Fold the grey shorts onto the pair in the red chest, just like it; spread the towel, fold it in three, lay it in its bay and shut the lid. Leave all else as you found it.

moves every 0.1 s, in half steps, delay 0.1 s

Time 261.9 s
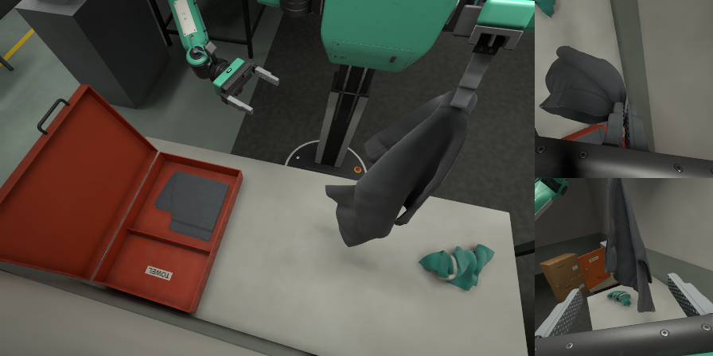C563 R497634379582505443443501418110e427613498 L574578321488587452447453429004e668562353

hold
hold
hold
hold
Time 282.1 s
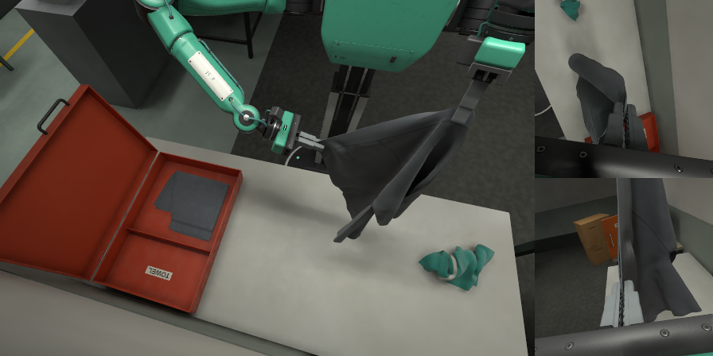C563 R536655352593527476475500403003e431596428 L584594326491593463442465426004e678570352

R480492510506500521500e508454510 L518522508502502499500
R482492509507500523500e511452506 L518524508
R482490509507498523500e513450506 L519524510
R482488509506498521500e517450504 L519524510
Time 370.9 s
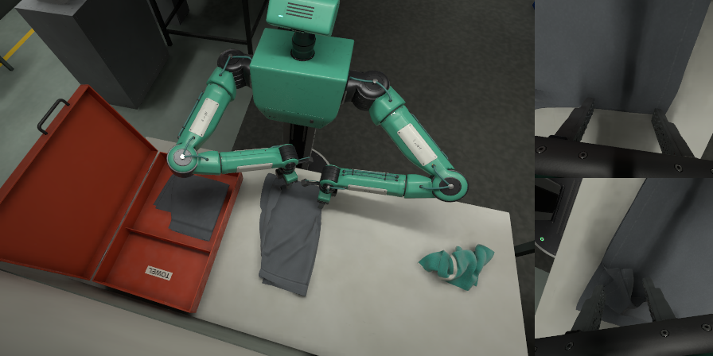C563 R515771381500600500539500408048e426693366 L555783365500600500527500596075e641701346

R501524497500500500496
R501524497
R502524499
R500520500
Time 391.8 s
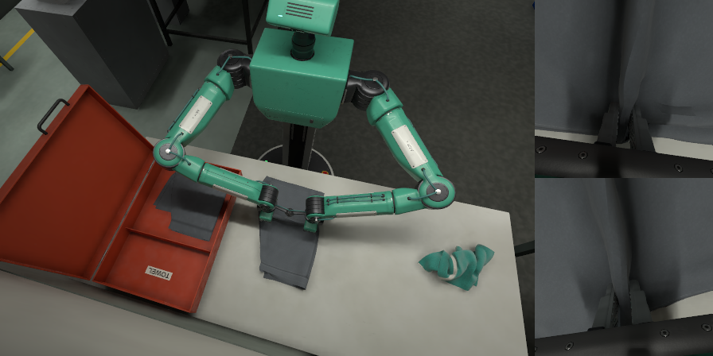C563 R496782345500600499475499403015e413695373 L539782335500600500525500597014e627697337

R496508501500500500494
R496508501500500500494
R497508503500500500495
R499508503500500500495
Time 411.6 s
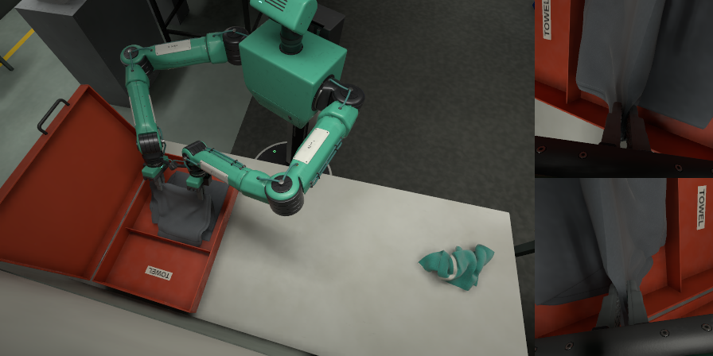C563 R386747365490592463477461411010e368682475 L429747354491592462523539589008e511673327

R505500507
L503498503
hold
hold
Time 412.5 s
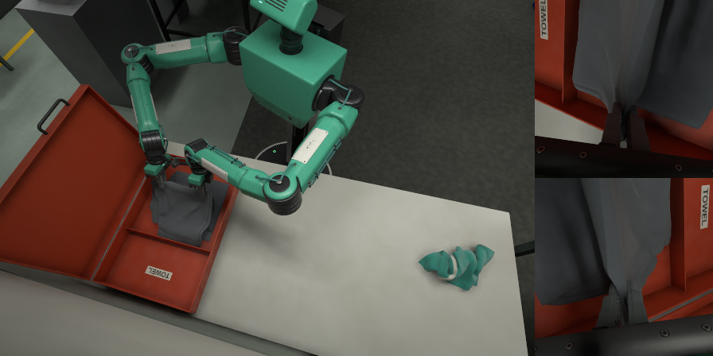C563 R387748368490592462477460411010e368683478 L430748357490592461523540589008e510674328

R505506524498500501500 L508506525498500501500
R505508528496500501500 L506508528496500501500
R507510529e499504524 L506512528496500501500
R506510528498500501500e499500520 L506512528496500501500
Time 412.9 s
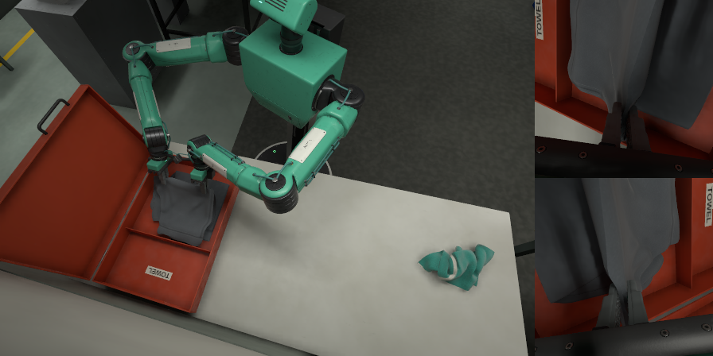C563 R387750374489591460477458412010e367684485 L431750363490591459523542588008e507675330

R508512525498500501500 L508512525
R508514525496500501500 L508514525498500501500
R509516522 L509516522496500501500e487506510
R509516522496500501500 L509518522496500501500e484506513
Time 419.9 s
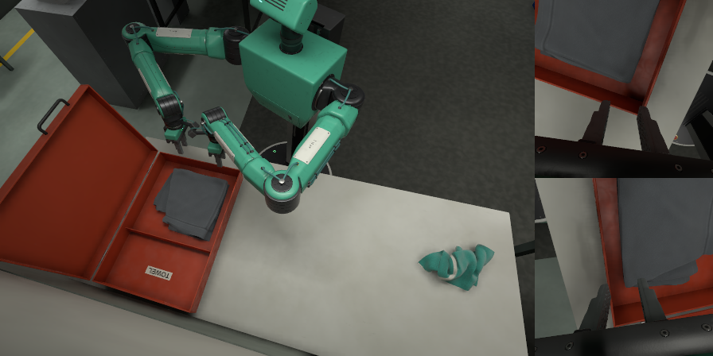C563 R406735404495598480484479404036e368675498 L448735388494598479516521596036e510673328

B497512506
B494520510
B492528514
B490535518
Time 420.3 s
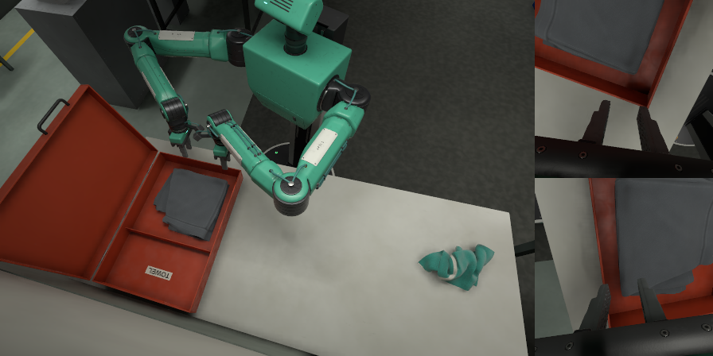C563 R416735397496598480487479403036e374675490 L458735382495598479513521597036e522673324

B488542521
R503498501 B486548524
B484553527
B482558530
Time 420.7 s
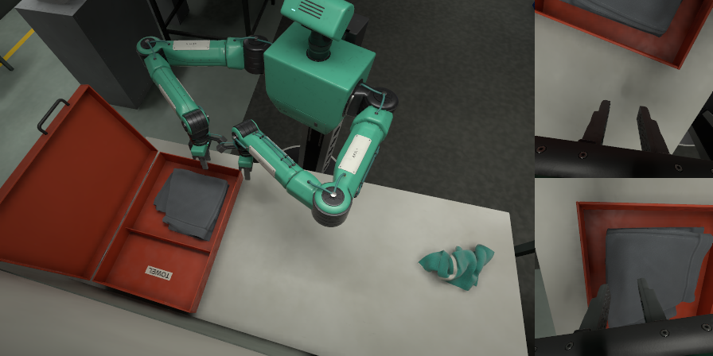C563 R437735384497598479493479402036e387675476 L480735372496598479507521597036e543673318

B481562532
B481564534
B480565535
B479566534
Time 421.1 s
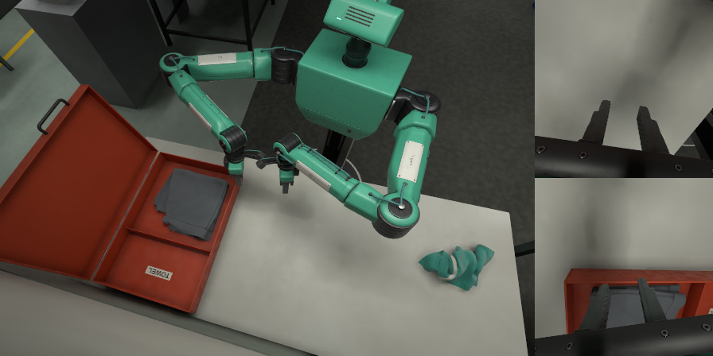C563 R478735362499598479504479402036e420675447 L522735355498598479496521598036e594673309

B480566534
L503498503500500500500 B481564533
B481562532
B482559530
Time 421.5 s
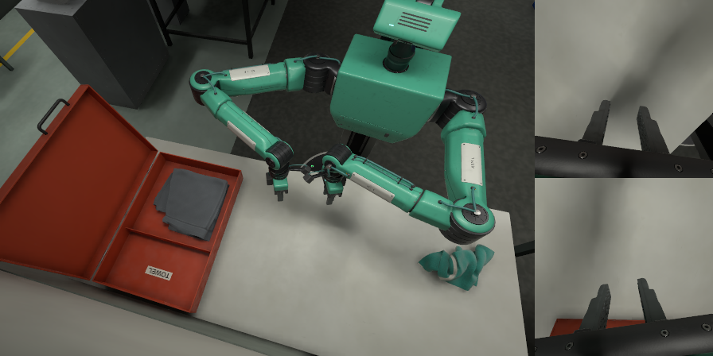C563 R516735348501598479514479403036e451675426 L561735345501598479486521597036e637673307

B484554528
B486548525
B487542522
B489536519
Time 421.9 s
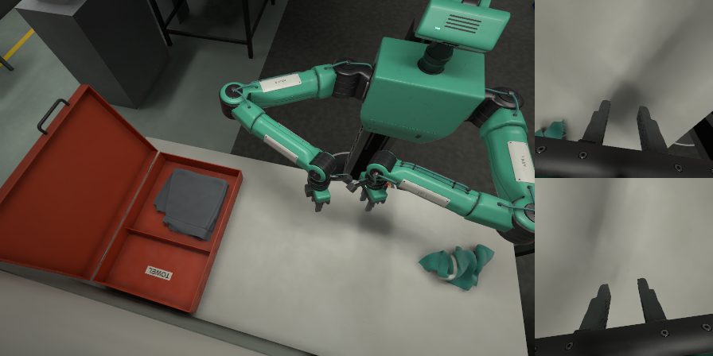C563 R544735340503598480520479404036e470675414 L588735340502598479479521595036e664673307

B492528515
B495520511
B497513506
hold
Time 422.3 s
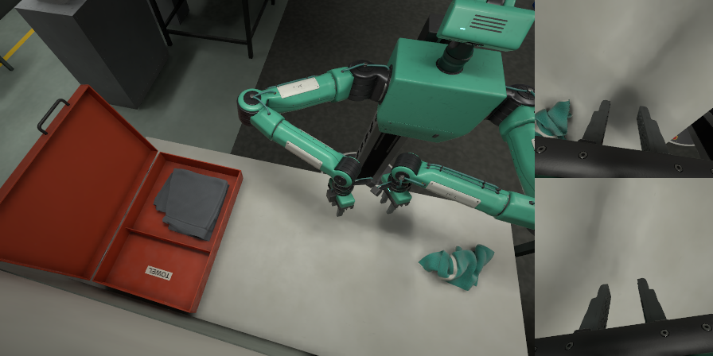C563 R560735335504598480525479405036e486675406 L605735338503598479475521594036e685673308

L499498503
hold
hold
hold
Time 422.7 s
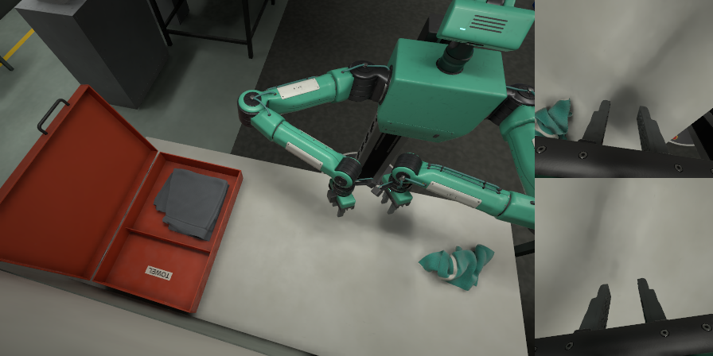C563 R559735336504598480524479405036e486675406 L604735338503598479475521594036e686673308

R507496502500500500507 L506498500500500500507
R513496499500494500500 L514496497501496502500
R523494498499490503507 L528492494501490502508
R539488495499484503500 L543486490501486504500
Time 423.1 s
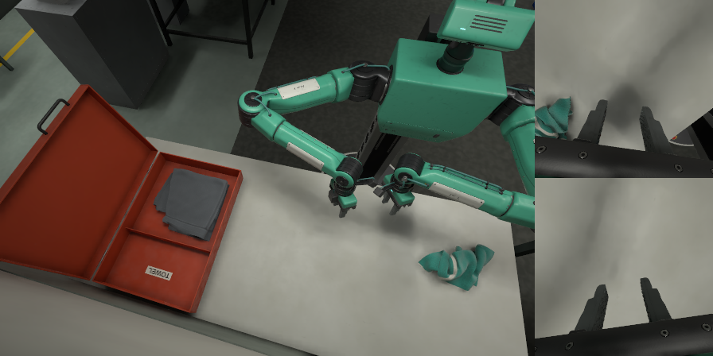C563 R561735335504598480527479406050e487675405 L606735337503598479473521594050e687673308

R553484492499478503506 L557482482501482504507
R565482490500472504500 L570480477502476506500
R575480488500466504507 L582476474504470505507
R579478488500464504500e538480432 L586474473504470505500
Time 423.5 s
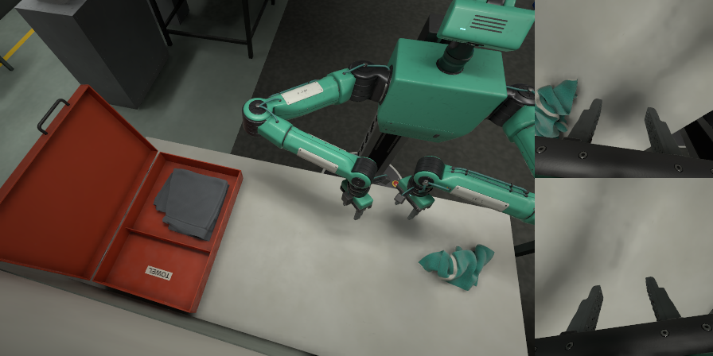C563 R573732333505598480545480413063e491673395 L619731333503598481457518589063e701672307

R577478489500466504507 L586474473502470506507e599490513
R577478489500466504500 L584474474502470506500e603488518
R577480489499464503506 L584474474504470505506
R577480489501464502500 L586476473504470505500
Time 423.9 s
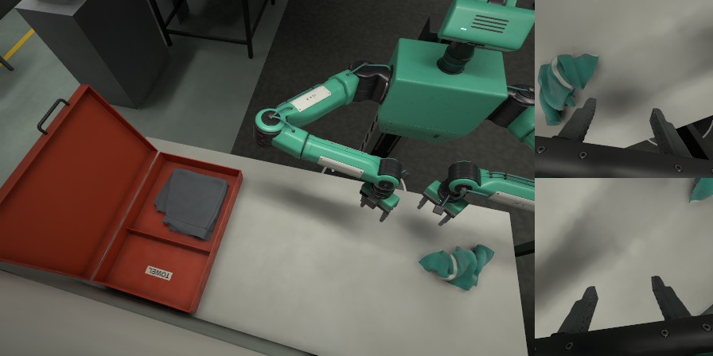C563 R592727330508598482570482431076e503668377 L640725326502599485435513575076e729670311

R577480487500466504507 L583476472504470505507
R577478489500466504500 L584474474504470505500
R577478489499466503507 L584474474502470506507
R575478490499466503500 L582474474501470504500
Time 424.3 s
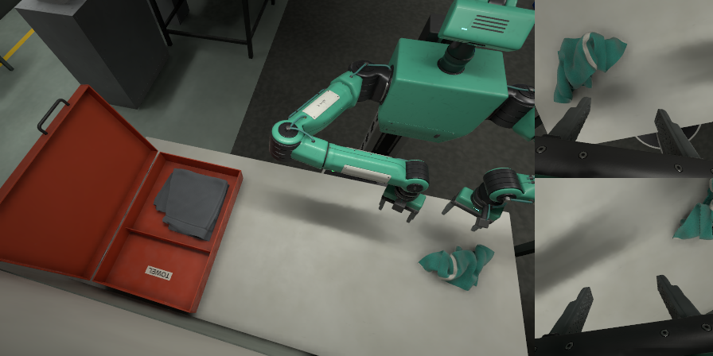C563 R607723328509598484584484449090e513666367 L657720320501599488421508561090e746670318

R575480490499464503507 L582474472503470503506e581494554
R573480489499464503500 L582474472504470505500
R571480489499466503506e566484461 L580474473502470506507
R565482492499470503500e558488467 L570478477501474504500
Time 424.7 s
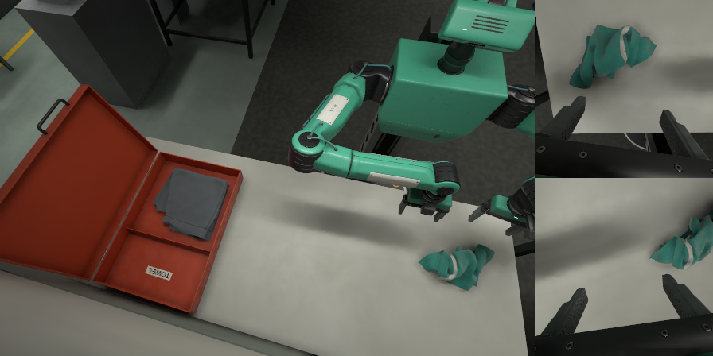C563 R626718325511599487596486476103e530662354 L678714313498600490408502538103e769670334

R554484494499476503507e552492473 L557482482503478503507
R537488496499482503500 L541486488501484502500
R523492498498488501500 L527488492500490500500
R511496500500494500500 L512492497500494500500
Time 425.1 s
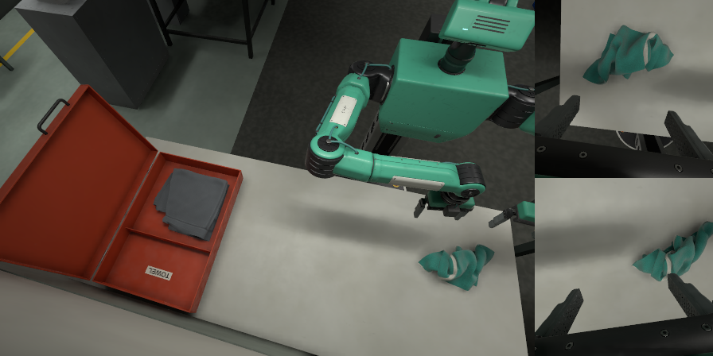C563 R636716323510599488599488491110e539661350 L688711310498600491404500526110e777671342

hold
R499498503
hold
L499498503
hold
R497498503
R494498502 L497496503
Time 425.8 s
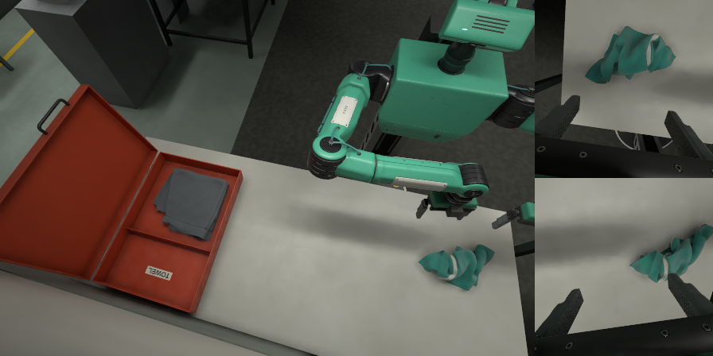C563 R636716323511599488599488492110e540661350 L689711309498600491403500525110e777671342

hold
hold
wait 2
R497498503 L496498501 B500500501
R494498502 L493498498 B499499503
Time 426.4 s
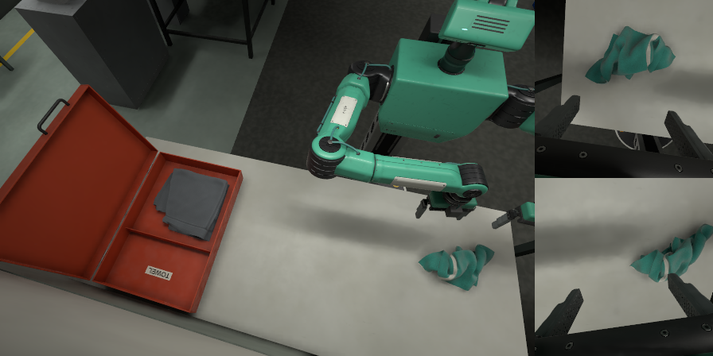C563 R636716323511599488599488492110e539661350 L688711309498600491403500525110e777671342

R493498498499502498500 L492498495500502500500 B498498504
R491498499 L489498494500504500500 B498498506
R489498498500504500500 L486498492500504500500 B497498508
R487500494 L486498491500504500500 B497497510
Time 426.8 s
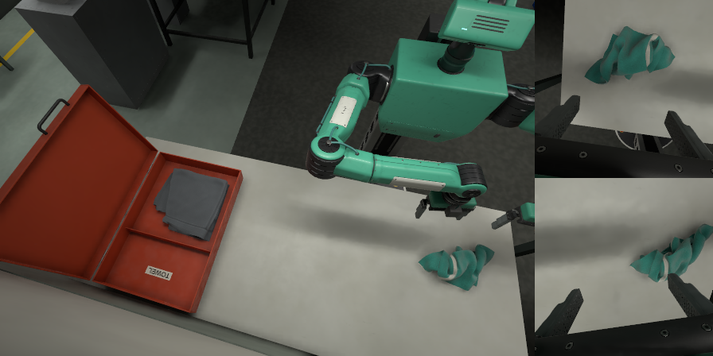C563 R636716323511599488599488492110e539661350 L688711309498600492403500526110e776671343

R485498495500504500500 L484498487500504500500 B496496511
R481498495500506500500 L481498484500504500500 B496496513
R481498495498506501500 L476498483498506501500 B495496514
R480498493498506501500 L476498482498506501500 B495495516
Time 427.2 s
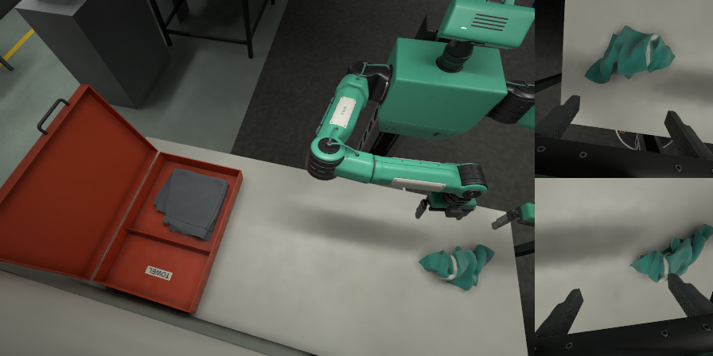C563 R636716323511599488599488492110e539661349 L688711309498600492403500525110e776671346

R479498491500508500500 L475498480500506500500 B494494517
R475498491500508500500 L472498477500508500500 B494494518
R472500489500508500500 L469498476500508500500 B493494519
R474500489500508500500 L468496474500508500500 B493493521
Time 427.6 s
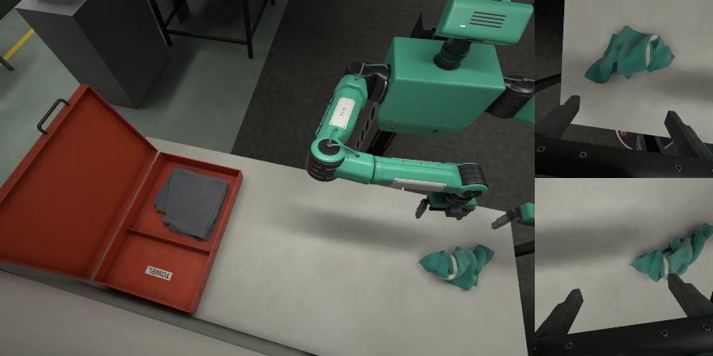C563 R636716323511599488599488491110e538661348 L688711309497600492403499525110e774670350

R474498489500508500500 L468496474498508501500 B493493522
R472498489500508500500 L468498472497510499500e469490471 B493493522
R472498488500508500500 L468498472499510498500 B492493522
R470498488500510500500 L465498471500508500500 B492492523
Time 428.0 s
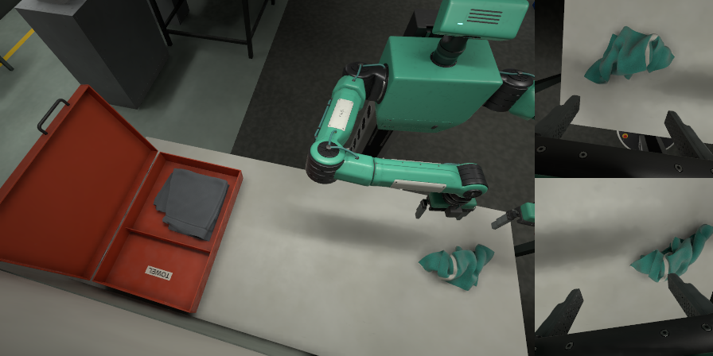C563 R636716323511599488599488492110e538662347 L688711309497600492403500526110e771669356

R470498488498510501500 L463498471500510500500 B492492524
R469498486498510501500 L464498469500510500500 B492492524
R469498486500510500500 L464498469498508501500 B492493524
R469498486500508500500 L465498471498510501500 B492493524
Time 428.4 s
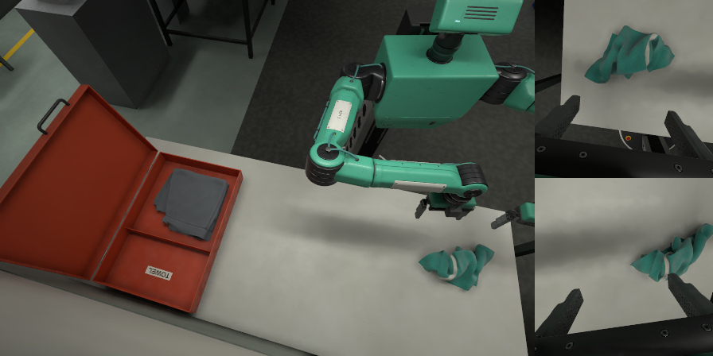C563 R636716323510599488599488491110e538662345 L688711309498600492403500525110e767669364

R472498488500508500500 L465498471500510500500 B492492523
R472498488499510498500 L465498471500508500500 B492492523
R469498486499510498500 L465498471498508501500 B492492523
R472498488500508500500 L468498472498510501500 B493493523
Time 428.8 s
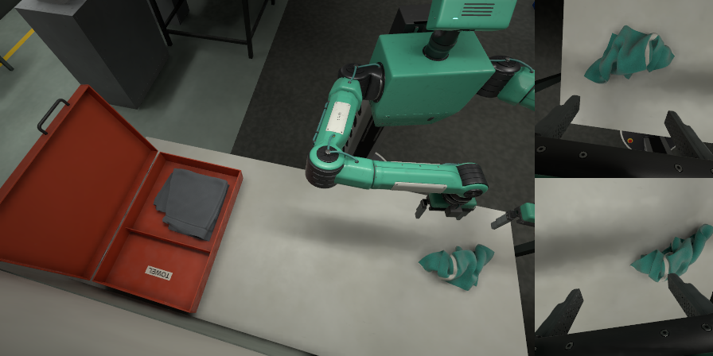C563 R636716323511599488599488492110e537663343 L688711309497600492403500525110e763669369

R474498489500508500500 L468498474500510500500 B493493522
R476500488500508500500 L470500473500508500500 B493493521
R474500489500508500500 L471500475500508500500 B493494520
R475498491500508500500 L472496477497508499500 B494494519
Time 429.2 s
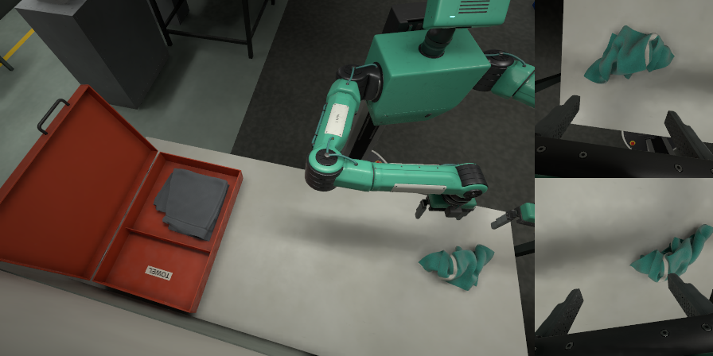C563 R636716323511599488599488492110e537663341 L688711309497600492403499525110e758669376

R477498492500508500500 L474496478497506499500e469494476 B494494517
R479498491498506501500 L477498479500506500500e472494479 B494495516
R482498492498506501500 L477498481500506500500 B495495515
R485498495500506500500 L481498484500506500500 B496495514
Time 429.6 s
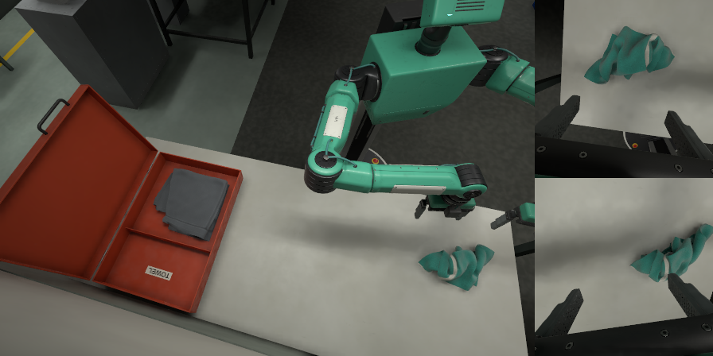C563 R635716323511599488599488492110e537663340 L688711309498600492403500525110e755668379

R484498493500504500500 L483500485500504500500 B496496512
R485498495500504500500 L485500489498504501500 B496497510
R490498497500504500500e493494503 L488498492 B497497509
R493498498 L492496495500502500500 B498498507
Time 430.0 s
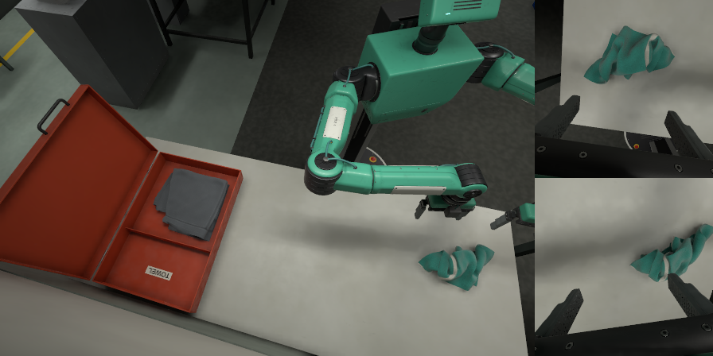C563 R635716323511599488599488492110e537664339 L688711309498600492403500525110e752668382

R495498498500502500500 L493498494 B498499505
R496500500 L494500496500502500500 B499499503
R498498501
hold
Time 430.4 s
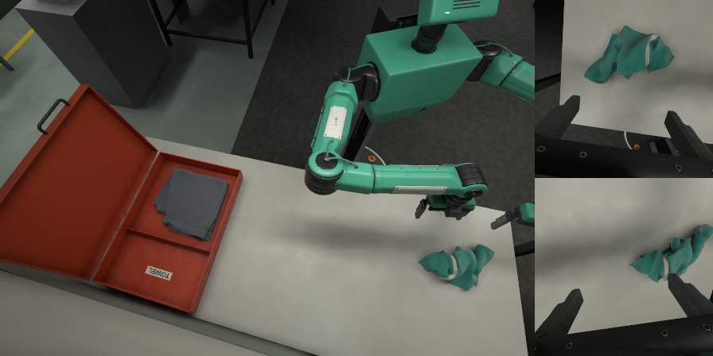C563 R636716323511599488599488492110e537663339 L688711309497600492403500525110e751668383

hold
hold
R500502500500504500500 L500500504
R501506497500510500495 L500504504500500500496
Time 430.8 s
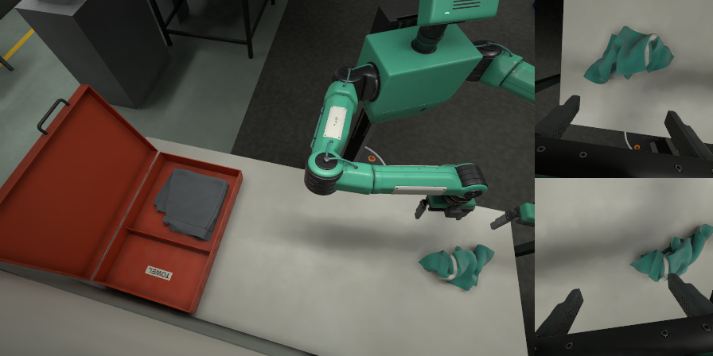C563 R636716323511599488599488492110e537663339 L688711309497600492403500525110e751668383

R502510495502516499500 L500510504
R503512492502522499494 L498512507498500501494
R503516490502528499500 L498514507
R505518490502532499497 L499518509498500501500
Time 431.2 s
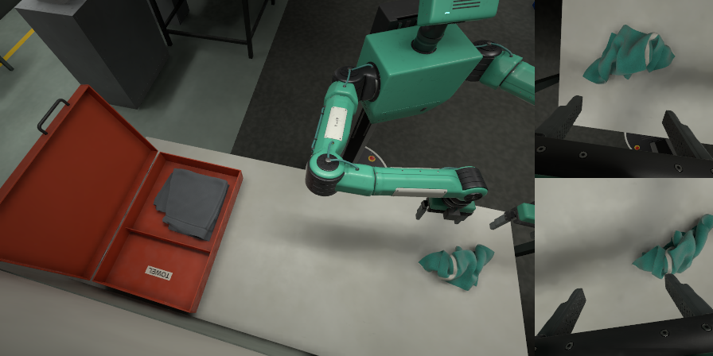C563 R636719321510599488597488478103e538664338 L688714310497600491403500525104e752669384

R505520490501534497500 L497520510498500501500
R504522488501534497500 L497520510498500501496
R504522488502534499500 L499518509
R504520488504534499495 L499518509498500501500
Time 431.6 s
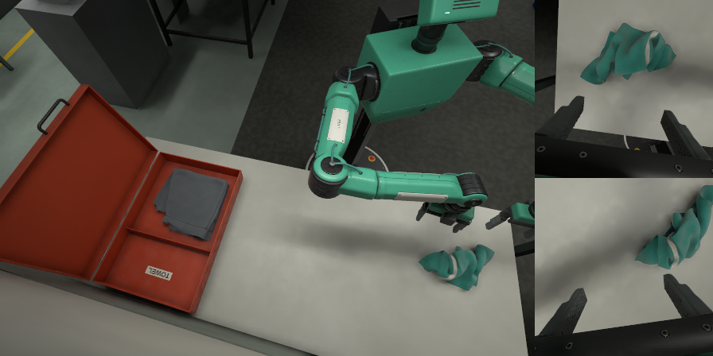C563 R637723318508599487589487456100e540666337 L687718311497599490403500525100e753672384

R506520487504534499500 L499520509
R506520487502534499500 L499520509498500501496
R505520490502534499500 L497518510
R504520488501534497495e516504496 L497518510498500501500
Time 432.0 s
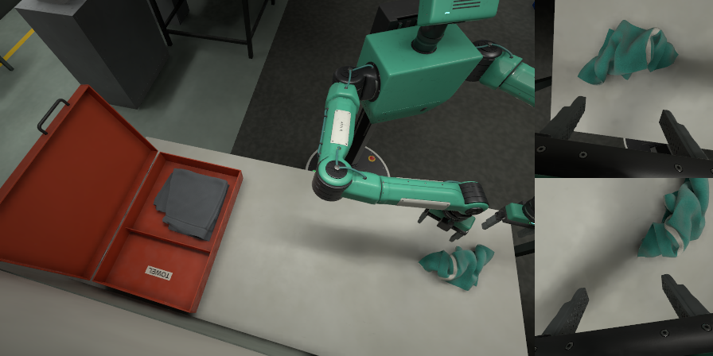C563 R639729315505599488572488432095e544669336 L687723313496599489403499525096e755675386

R504522488501534497500e516504496 L498518507497500499500
R504520488502534499500e517510495 L499520509497500499496
R504520488502534499500e515518494 L497520510498500501500e501506504
R504520488501534497495e513520495 L499520509
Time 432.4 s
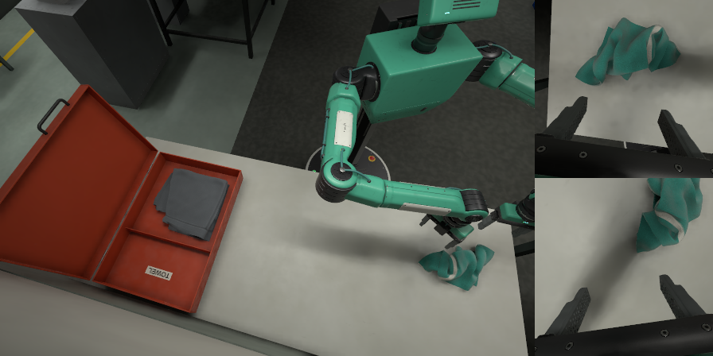C563 R639733312503599489554489417090e546669335 L687727314497599487403500525092e755676386

R505520490501534497500e517512495 L499518509498500501500
R505522490502534499500 L497520510496500501496
R506520487502534499500 L497518510
R504520488504534499495 L499518509
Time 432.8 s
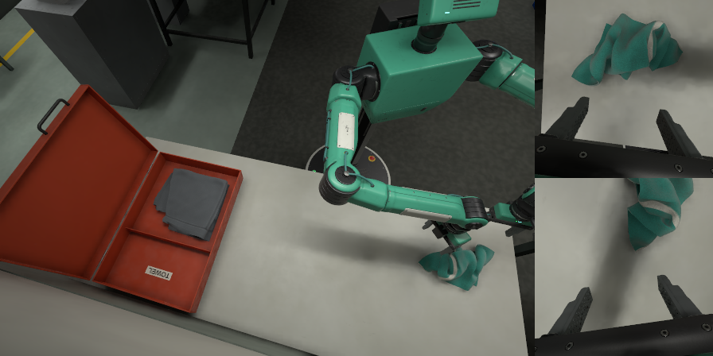C563 R641738309501599490530490405085e549672334 L687732316496599486403500525088e757678388

R504520488503534497500 L498520507498500501500
R504520488501534497500 L497518508498500501496
R505520490502534499500 L497518510
R504520488502534499495 L499518509498500501500
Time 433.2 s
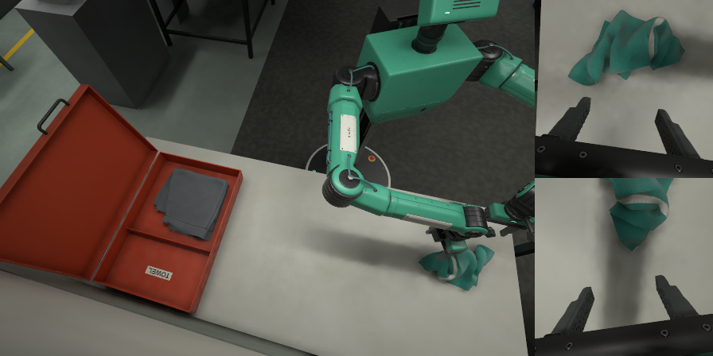C563 R642744305500600492501492400080e553676334 L687737317496599485403500525084e758681389

R504522488502532499500 L499520509
R505522490502532499500 L499520509498500501496
R505520490501534497500 L497518508
R504520488501534497495 L497518510498500501500
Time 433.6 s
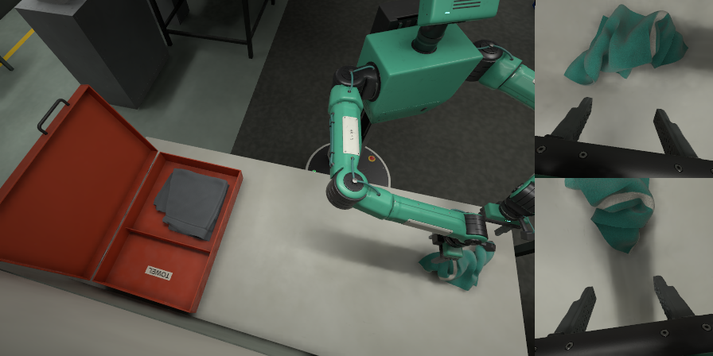C563 R643748303499600494479494402075e555679333 L687741318495599484403500525080e759683390

R504520488502534499500 L497518510
R506520489502534499500 L498520507497500499496
R506520487501534497500 L498520507
R504520488501534497495 L497518510498500501500
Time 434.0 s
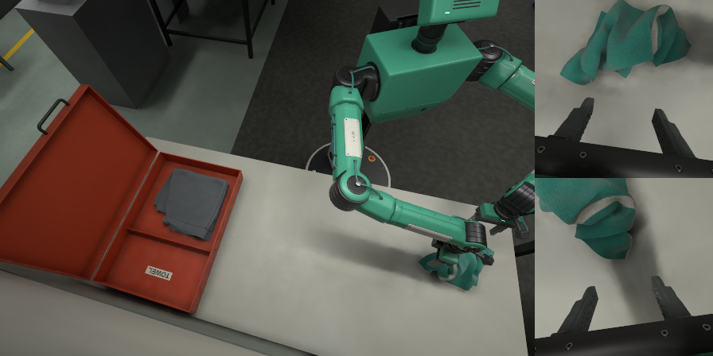C563 R645754299499600497451496413070e559683333 L686747320495598482403500525076e759686390

R505520490504534499500 L497518510496500501500
R506520489504534499500 L499518509498500501496
R505518490502528499500 L498516507498500501500
R503514492500524500495 L498512505
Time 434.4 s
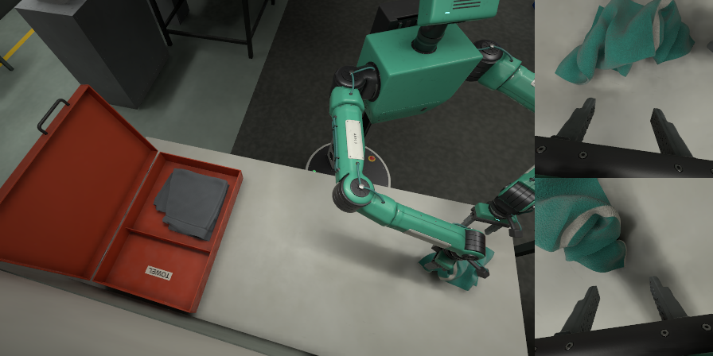C563 R646758296499600499432499427065e561686333 L686750321495598481403500525072e760688391

R502508495499518498500 L498508505e500502500
R501506497499512498500 L498506505e499496498
R499502498500506500500 Le497502497
L499500503500500500497
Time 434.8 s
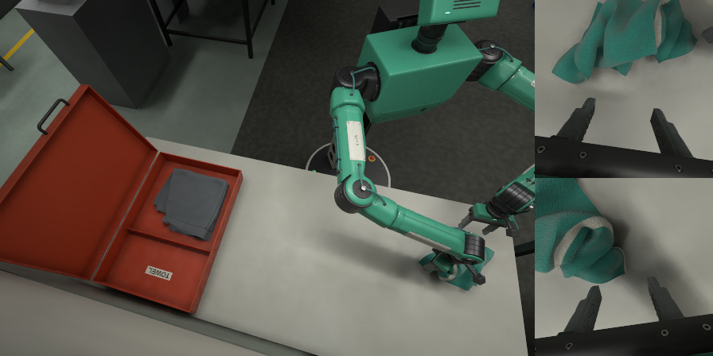C563 R646761295500600500422500438060e563688333 L686753322495598480403500525072e761689392

L501498502500500500497
hold
hold
hold
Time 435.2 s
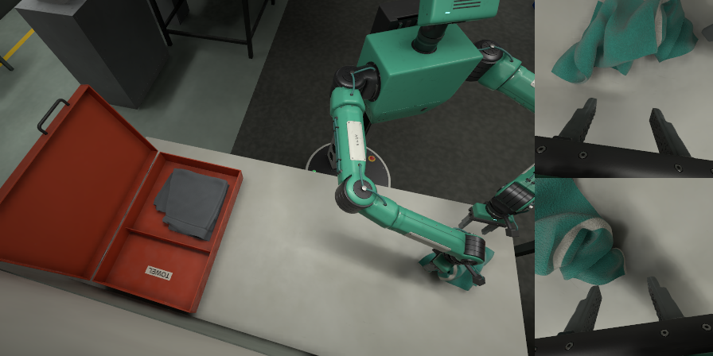C563 R647761294500600500422500438060e563688333 L686753322495598480403500525069e761689392

R500504504500500500496 L497502499497502499494
R500510504500500500492 L497506499496504500488
R500518506500498500500 L497512497496506500500
R500524506500496500495 L498516494495508498493
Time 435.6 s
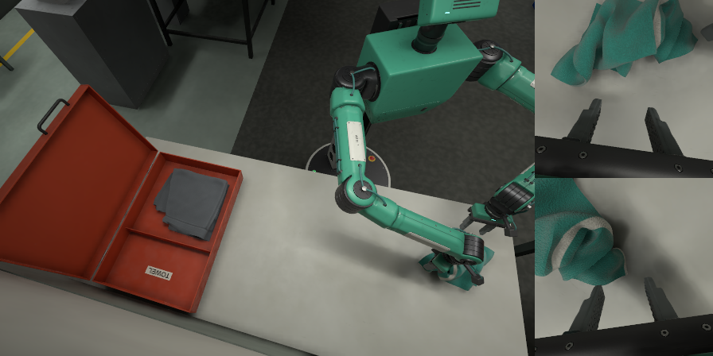C563 R647763295500600500422500437052e564689333 L686755321494597478404501528057e761690392

R502532506 L497520493493512498500
R502536506499498498496 L498524490489512500493
R502538506499496498500 L497524488489512500500
R500538506500496500500 L496524491490514497500
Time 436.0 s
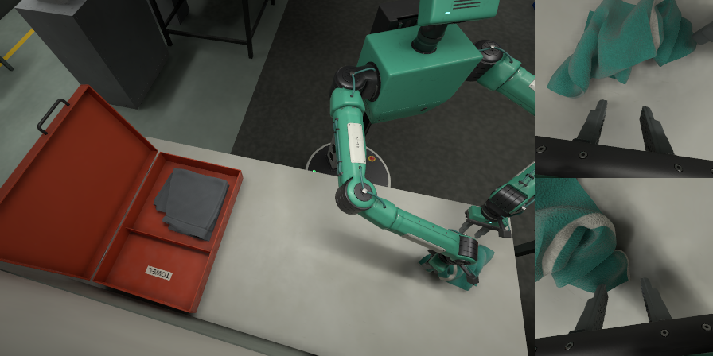C563 R647771296500600500424500435043e565693334 L686760319493596472407504536043e761693393

R500538504500496500500 L496526491490514497500
R499538503 L497526488489512500500
R499534503 L498522490491510499500
R499526503 L498516494493510498500e497502497
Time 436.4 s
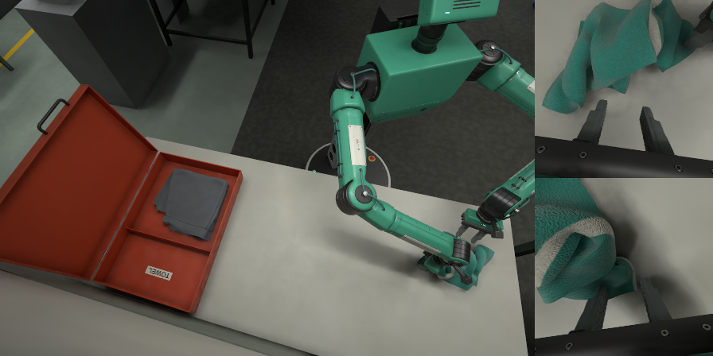C563 R648779296500600500425500434043e566697334 L686766317492594467410507544043e760696393

R499522503 L498510494493508498500e497502497
R499522503 L499508496496504500500
L499506498
hold
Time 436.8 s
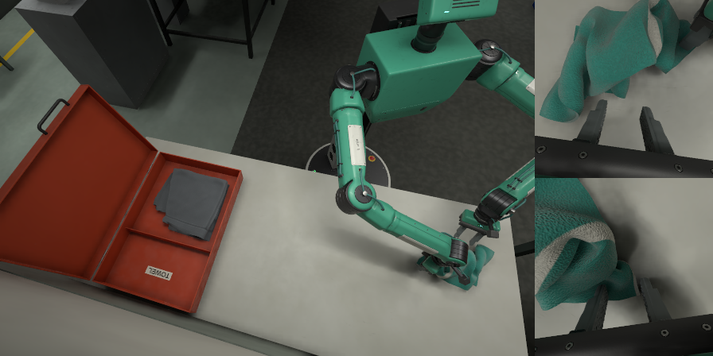C563 R648781296502600500425501434042e566699335 L685768316491593464413510548043e760697393

R496520501
hold
R497520503
hold
L502500499
hold
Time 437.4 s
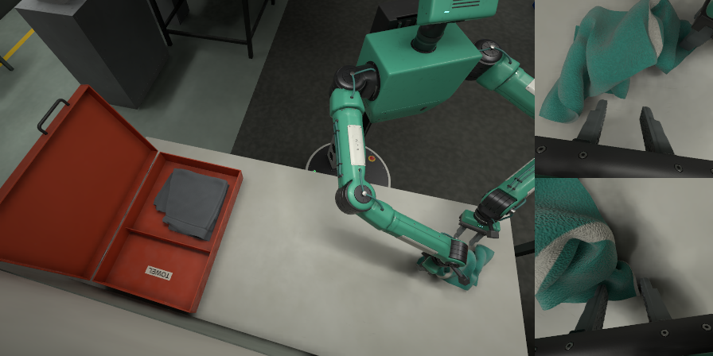C563 R648781296502600500425502434042e566699335 L685768315491593464413510547043e760697393

hold
hold
R497518503503500501500
R496518501506500498500
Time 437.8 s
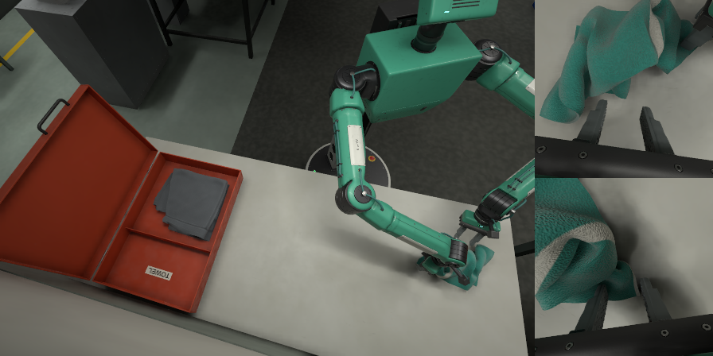C563 R648781296503600501425502434042e566699335 L686768315491593464413510547043e760697393

R496514501508498493500
R497510503511498489500
R494508502513498489500
R494504502513498489500
